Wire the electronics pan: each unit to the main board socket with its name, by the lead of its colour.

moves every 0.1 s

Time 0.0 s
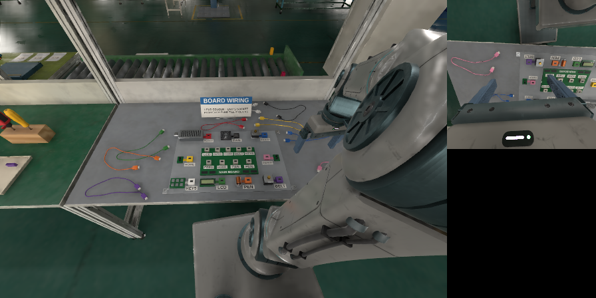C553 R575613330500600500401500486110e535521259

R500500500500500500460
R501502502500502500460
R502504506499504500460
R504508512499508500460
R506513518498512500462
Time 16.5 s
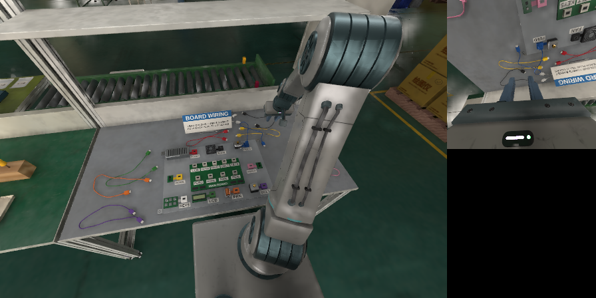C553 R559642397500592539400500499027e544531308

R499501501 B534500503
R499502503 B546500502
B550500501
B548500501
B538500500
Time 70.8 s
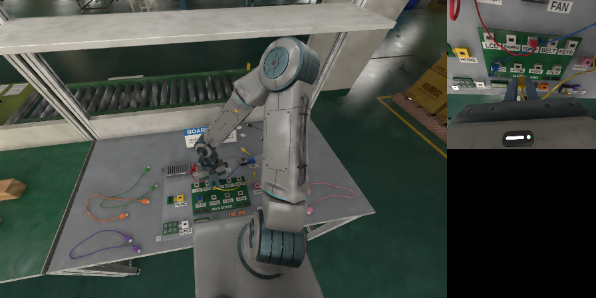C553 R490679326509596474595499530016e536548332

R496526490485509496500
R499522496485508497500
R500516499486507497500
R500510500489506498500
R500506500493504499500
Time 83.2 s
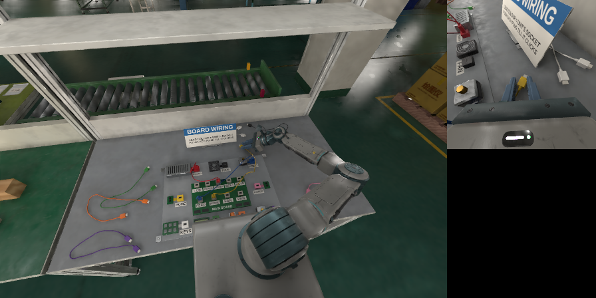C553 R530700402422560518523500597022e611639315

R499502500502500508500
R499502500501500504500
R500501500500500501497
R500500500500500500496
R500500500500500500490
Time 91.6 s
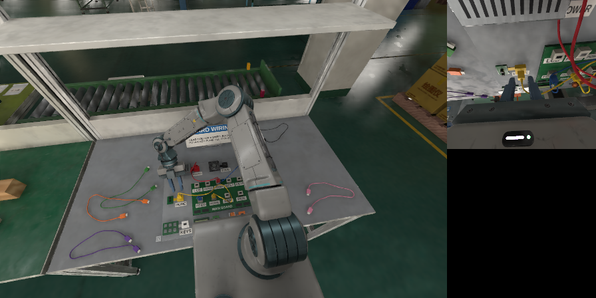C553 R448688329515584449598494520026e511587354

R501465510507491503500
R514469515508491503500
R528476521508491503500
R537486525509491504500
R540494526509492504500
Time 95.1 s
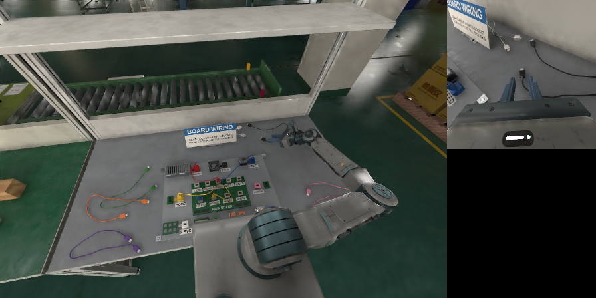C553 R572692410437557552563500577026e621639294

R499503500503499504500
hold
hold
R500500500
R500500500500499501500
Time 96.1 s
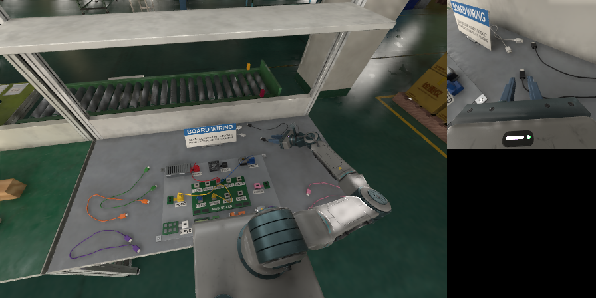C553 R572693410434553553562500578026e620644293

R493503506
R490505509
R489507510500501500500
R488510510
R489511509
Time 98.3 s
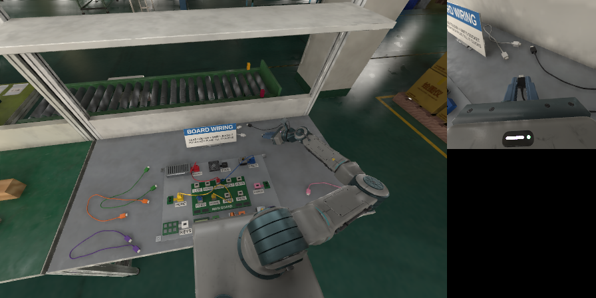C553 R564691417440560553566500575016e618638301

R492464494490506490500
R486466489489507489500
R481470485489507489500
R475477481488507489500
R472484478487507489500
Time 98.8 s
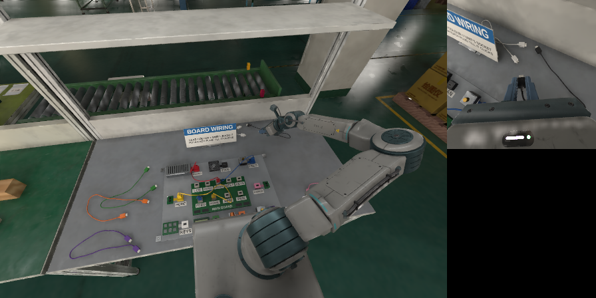C553 R554675409461580545575500566016e613592311

R470490476487508489500
R469494475487508490500e447438523
R469497476487508490500e447452521
R469498476487508490500e451465518
R469498476487508491500e456475516
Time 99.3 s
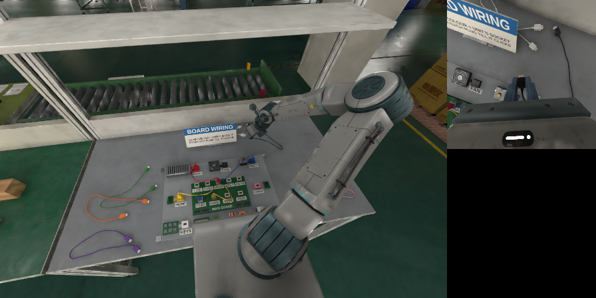C553 R538673397480593530583500555016e586561322

R469498475486507492500e461483515
R469499475486507492500e465490516
R468499476486508492500
R468499476485508492500
R468500476485507493500
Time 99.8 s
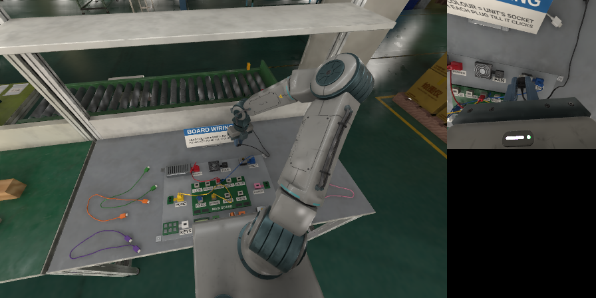C553 R519672383499600503591500541016e567556331

R469505476485507494500
R470510477485507494500
R473518480485507494500
R478525484485507495500
R486528489485508495500
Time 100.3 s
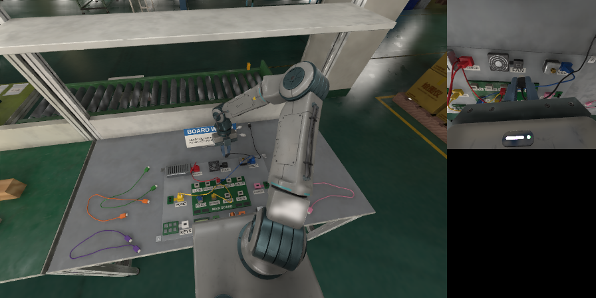C553 R504681372508596474596500528016e554566344

R493527495485508496500
R497521498486507497500
R500515499487506497500
R501510500489505497500
R500506500492504498500
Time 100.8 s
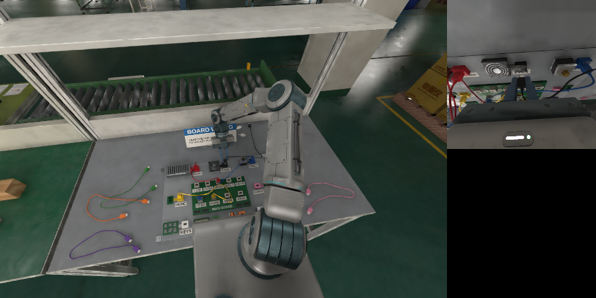C553 R503691371509586450599500517016e549584354

R499502500496502499500
R500501501498501500500
hold
hold
hold
hold
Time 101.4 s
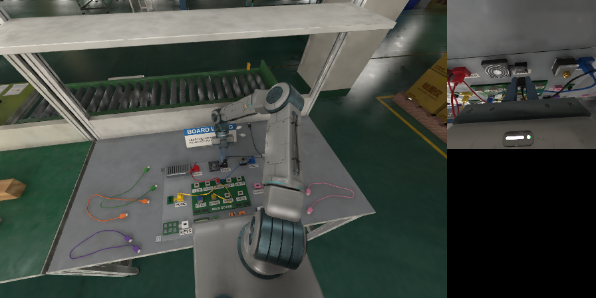C553 R503691371508585447599500515016e549587355

hold
R500503501500500501500
R501506502
R501507502500501501500
R500506501
R500505500
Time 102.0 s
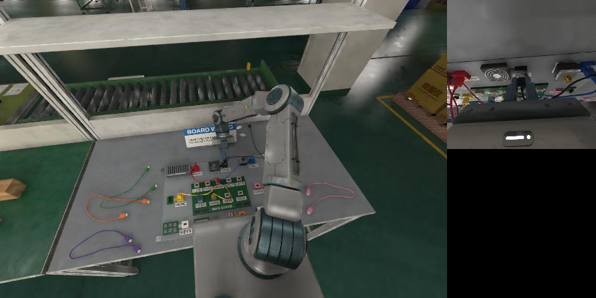C553 R503694372506585447599501514016e550589355

R500504500
R500505500
R500506500
R500510500501500500500
R500515499503500500500
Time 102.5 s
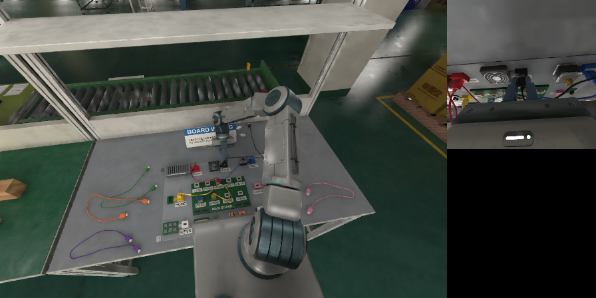C553 R503696372507585447599501514016e549591356

R500516499
R500513499
R500513500502500501500
R500512500
R500507500501500501500
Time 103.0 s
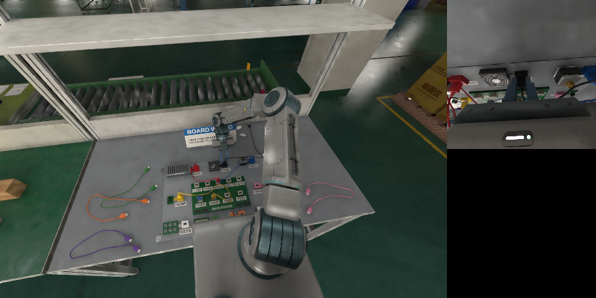C553 R503697373507585448599501514016e548591357

R500501500500500500500
R500500500
hold
hold
R500500500500500500511
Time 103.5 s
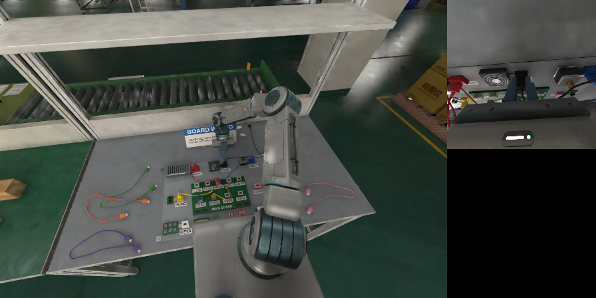C553 R503697372507585448599501514016e549591356

hold
hold
hold
R500498501
R500494503
R499487507501500501500
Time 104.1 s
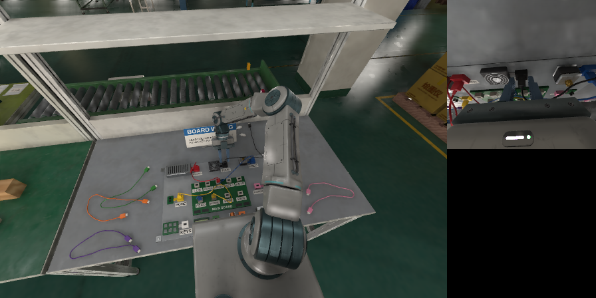C553 R503695373507585448599501515027e549590356

R499480509502500501500
R499473509505500501500
R499466508510500501500
R504464513514500502500
R514467523516500502500
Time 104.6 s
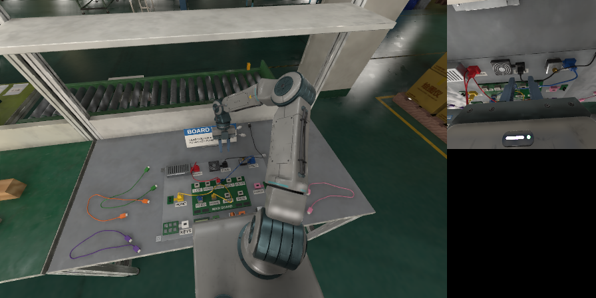C553 R503680378505592461599501515027e552576350

R522477532517500503500
R527489537518501503500
R530497540519501503500
R531500541519500503500
R530502541519500502500
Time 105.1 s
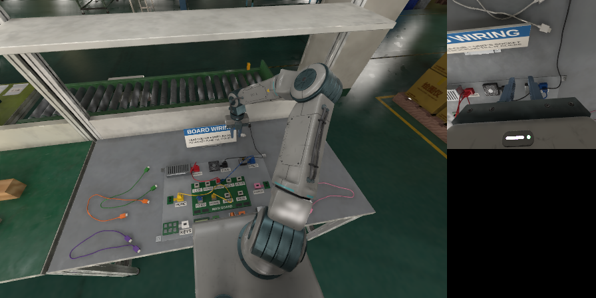C553 R520674401499600498599501514027e561566342

R530503541519501502500
R530503541519501503500
R531504541519500503500
R530506541519500503500
R530508540519501502500
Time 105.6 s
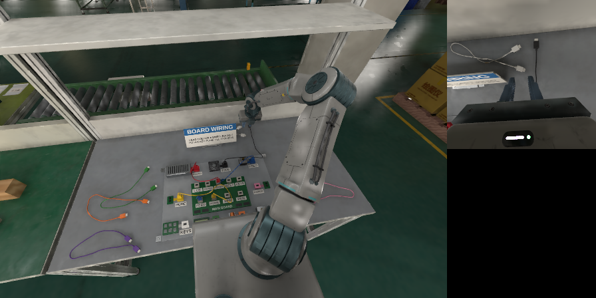C553 R537676423495594532599501514027e568567339

R527514537519501502500
R524522532519502502500e489510511
R513528519514500503500e465503516
R504521507510500503500e440494517
R503509506510501501500e437494514
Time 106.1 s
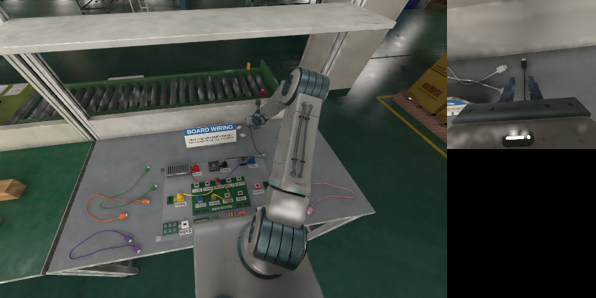C553 R545687434492582557599501513027e556570345

R505504506510501500500e451501510
R505509504508501500500
R503512502508501501500
R500513501511501501500e464518511
R501512500513501501500
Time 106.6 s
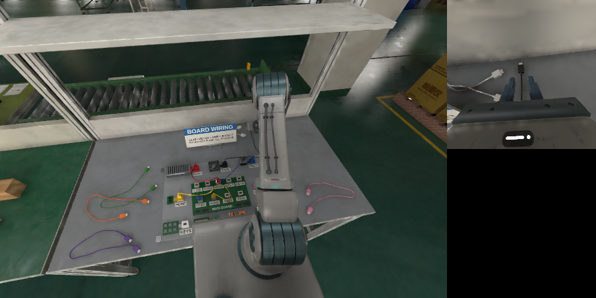C553 R547691436491572569599501512027e535574351

R500508501512501501500
R501504501509502501500
hold
R500501499502500500500
hold
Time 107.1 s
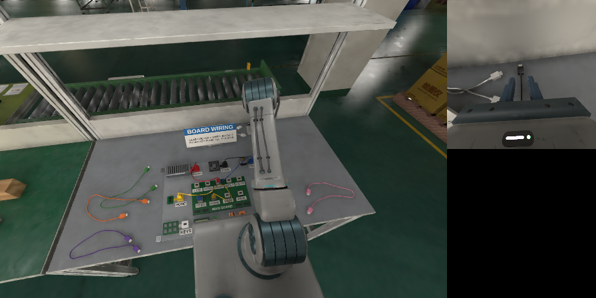C553 R547693436492561578599500510027e529580354

hold
hold
hold
R499502505
R498503510
R498504512501500500500
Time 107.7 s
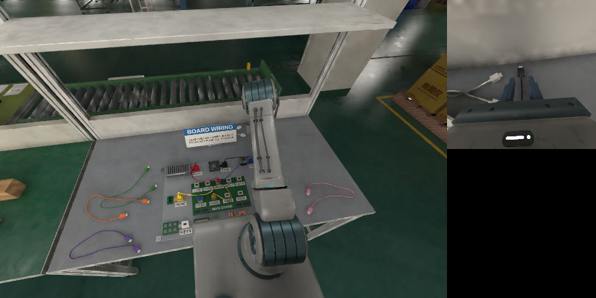C553 R546694439492561579599500511027e529582354

R498504513
R498506513
R498506514501500500500
R498507513
R498509511501500500500
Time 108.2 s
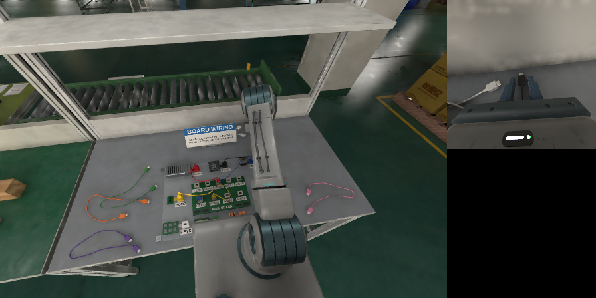C553 R545698446491560580599500511027e529588356

R499508508501500500500
R500508505501500500500
R500505503
R500503501
R500501501500500500473
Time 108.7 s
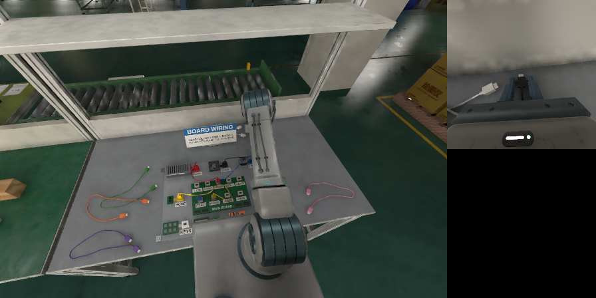C553 R545701448491559580599500511027e529592358

hold
hold
hold
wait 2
R500496501
R500490501498500499500
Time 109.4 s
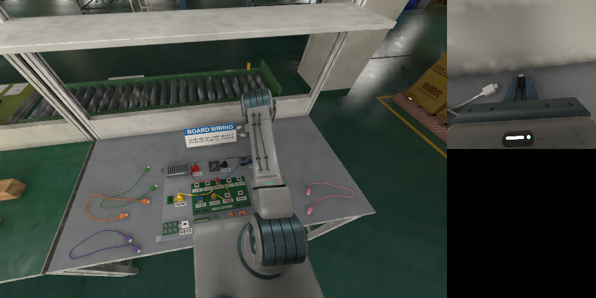C553 R545699448491559580599500511016e529591357

R500482500495500499500
R499475498492500499500
R498468495489499499500
R496463490488499499500
R494462481488500499500
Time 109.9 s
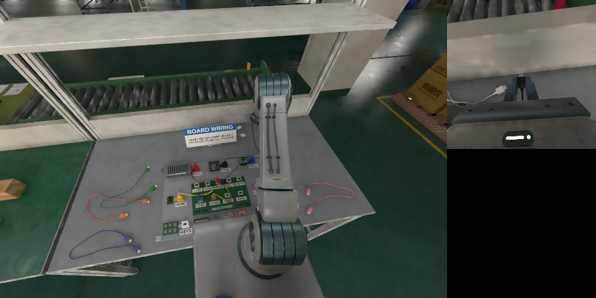C553 R543683445492572569599500511016e536575351

R491465471487500499500
R488473462487499498500
R486482456487499498500
R484492453487499499500
R484498452487499499500
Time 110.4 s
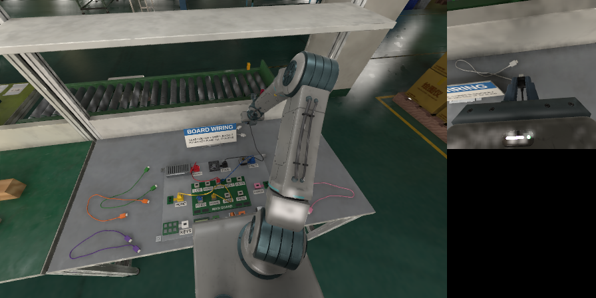C553 R537673423495587550599499512016e551557338

R484500451487499499500
R484500451486500499500
R484501451486500499500
R484501452486499499500
R484500452487499498500
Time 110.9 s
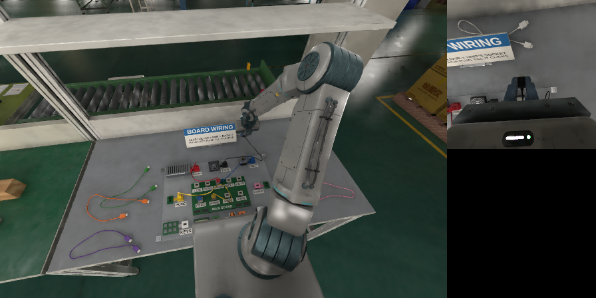C553 R529673400497595529599500512016e556550330

R484500452487500498500
R484500451486500499500
R485500452486499499500
R485500452487499499500
R484499452487500498500
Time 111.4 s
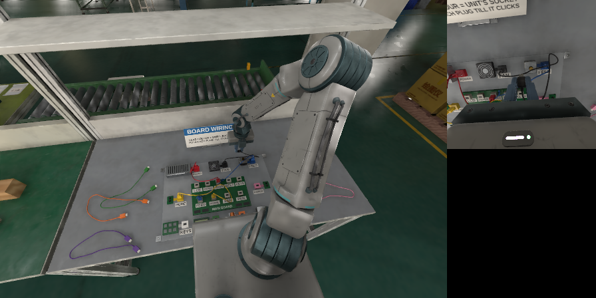C553 R520672371500600504599500514016e554545325

R484499452487500498500
R485499452487500499500
R486499453486500499500
R486500453486500498500
R485503453487500498500
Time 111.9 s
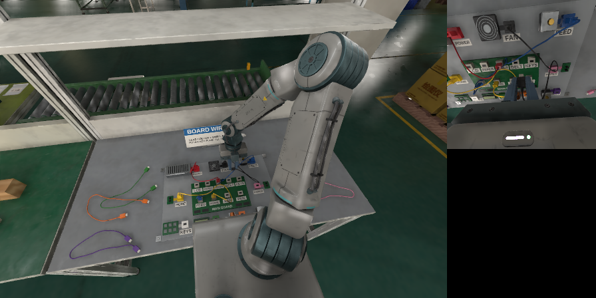C553 R511672345503598479599500514016e552544324

R485507454487499498500
R487514460487499498500
R490521467487500498500
R493525479487500498500e492529530
R496526489488500499500
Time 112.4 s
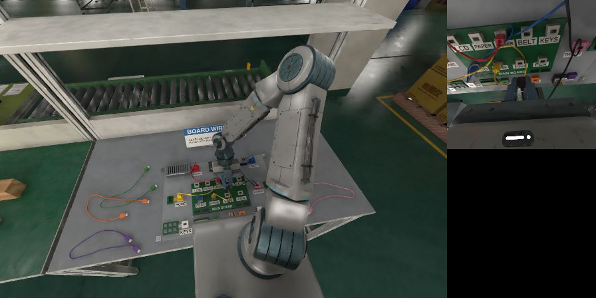C553 R505682327507590456599500515016e547553336

R498521496488500499500
R500515499488500498500
R500510500490499498500
R500506500492499499500e507522513
R500502500495500499500e510516508
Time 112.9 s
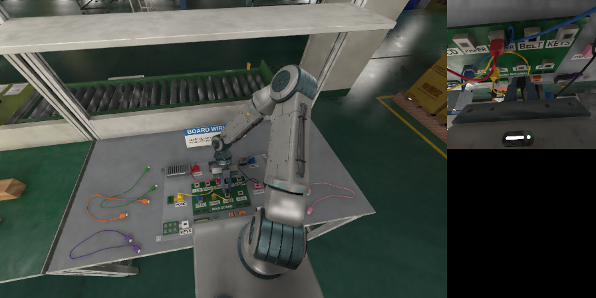C553 R505689327509579440599500515016e549569347

hold
R500500500
R500500500500500500500
hold
hold
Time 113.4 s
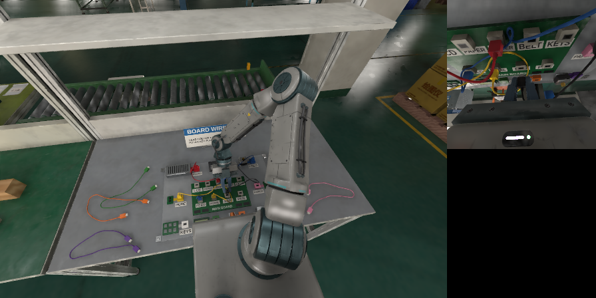C553 R505689327509579439599500515016e550571348

hold
R500505501500501499500
R501509501
R501509500
R500507500
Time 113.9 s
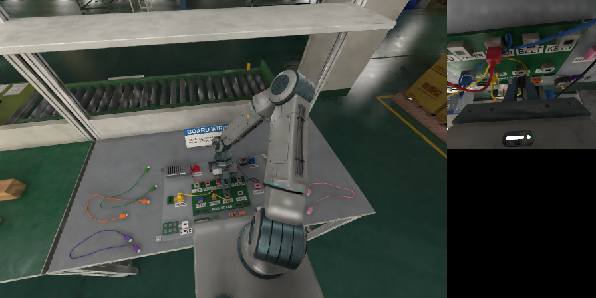C553 R506692327510579439599499514016e549574349

R500505500
R500504500
R500505500
R500506500
R500510500501500500500
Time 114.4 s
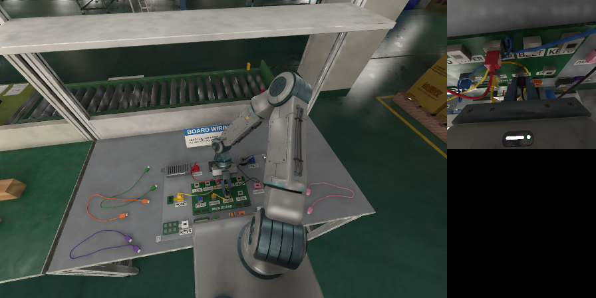C553 R505694327510578438599499514016e549576351

R500514500503500500500
R500515500
R500514500503500501500
hold
R500512501
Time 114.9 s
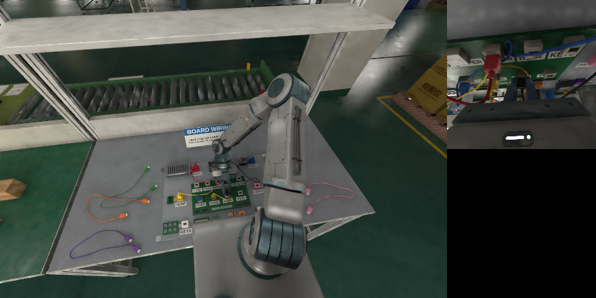C553 R505696327510578439599499515017e548577352

R500506501502500500500
R500500501501500500500
R500499501500500500500e504501500
hold
hold
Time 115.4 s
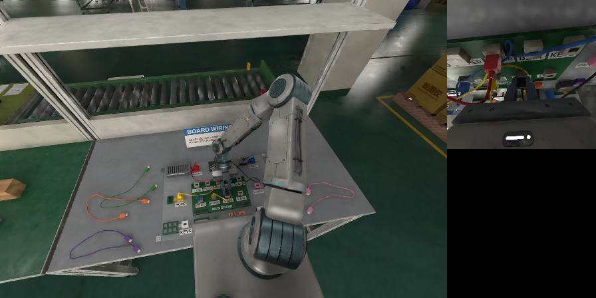C553 R506696327510578439599499515016e549578351

hold
R500499501500500500511
hold
hold
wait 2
R499496503
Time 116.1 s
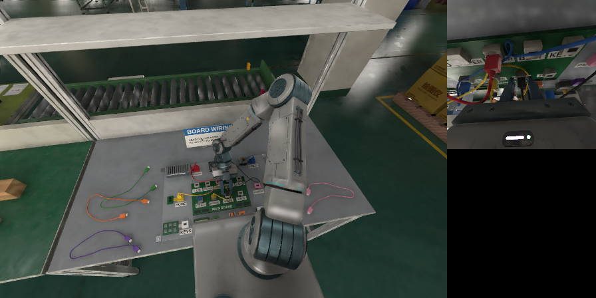C553 R506696327510578439599499515027e549577351

R499492506
R499485509500499500500
R498479511501497500500
R498474510502492500500
R500471509502488500500
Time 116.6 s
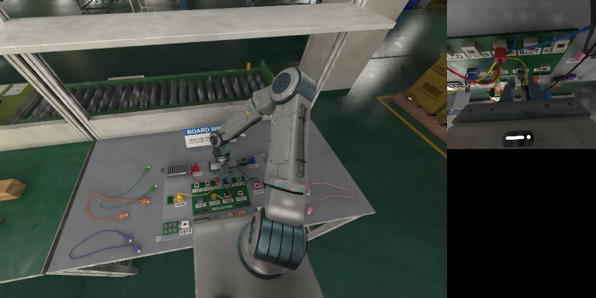C553 R505686332513579441598499520027e549571348

R505471508502485501500
R512474507503483502500
R521481508504482502500
R527488510505482502500
R530494510505482503500
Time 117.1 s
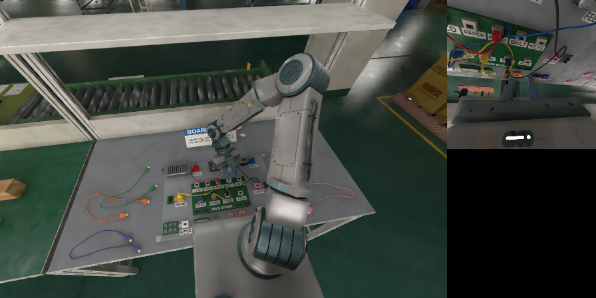C553 R511675336527583451588499547027e550559340

R530497510505482504500
R530499510506483505500
R530500510506483505500
R530501510505483506500
R530501510505483507500
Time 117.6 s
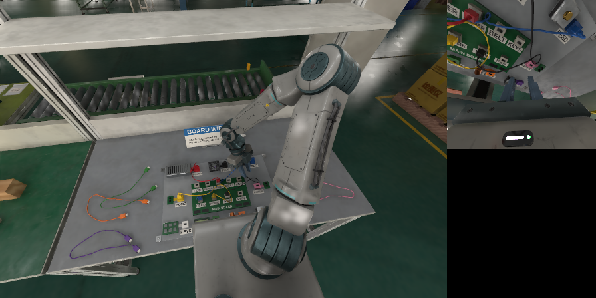C553 R530673342532591473566500575027e558551330

R531501510505483507500
R531501510505484508500e526491477
R530501510505484509500e528493475
R531501509505484509500e528494473
R530501508504485510500
